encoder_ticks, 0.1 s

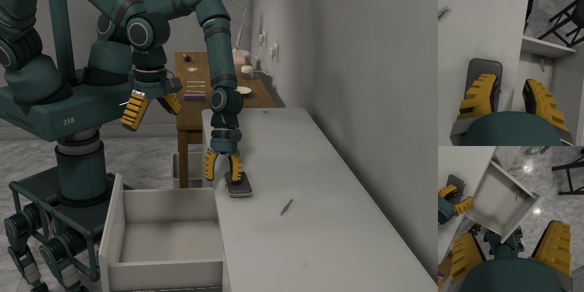R joints -9 37 -7 89 -19 57 15, 601 -172 984, 0 0 -100, 0 -100 0, 87. L joints -2 63 6 86 -6 15 -36, 656 6 791, 27 -40 -87, -69 -71 12, 43. Torso joints 75. Camera 1301 -801 1363, -57 70 -42, 77 64 2
1940,2473,1968,3062,1832,2693,2215,87,2030,2763,2113,3030,1981,2219,1637,43,75

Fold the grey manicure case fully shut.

1940,2472,1968,3062,1832,2693,2215,87,2027,2756,2108,3035,1981,2225,1640,41,75
